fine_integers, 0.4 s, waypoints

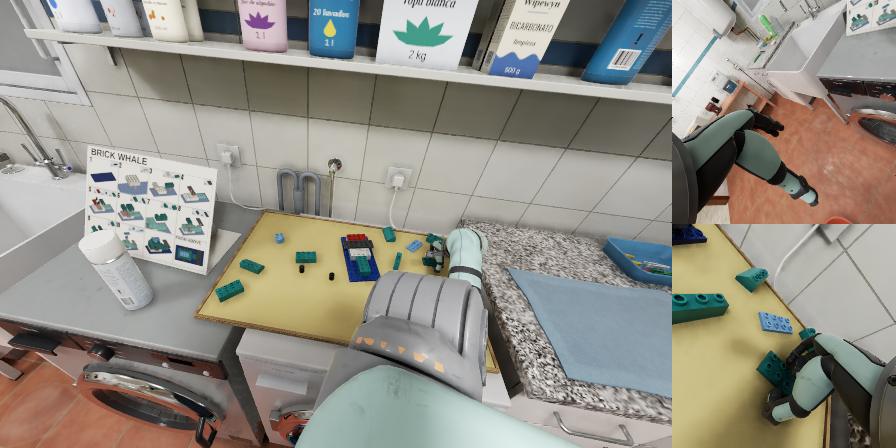R -26 -735 858, 0 0 -100, 30 -96 0, 26, tips 13 13 90, 13 66 92, 5 36 62. L 541 148 1095, 0 0 -100, -100 0 0, 81, tips 13 10 103, 18 -89 104, 3 -90 105. Base. Head -66 36. Camera 68 -81 1431, 28 -74 -61, -91 -41 7
-2638,-73518,85783,-31045,-4708,-74,2582,1339,1273,8999,1310,6595,9164,521,3633,6225,54055,14807,109456,22210,-22205,-35,8060,1268,1030,10332,1784,-8903,10426,342,-8952,10525,0,0,0,-11501,6292

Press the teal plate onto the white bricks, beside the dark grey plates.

-2663,-73538,85612,-31058,-4702,-79,2054,1339,1573,8999,1316,6101,9122,522,3635,6237,54061,14843,109443,22214,-22207,-42,8060,1268,1030,10332,1784,-8902,10426,342,-8952,10525,-2,-4,-2,-11498,6292
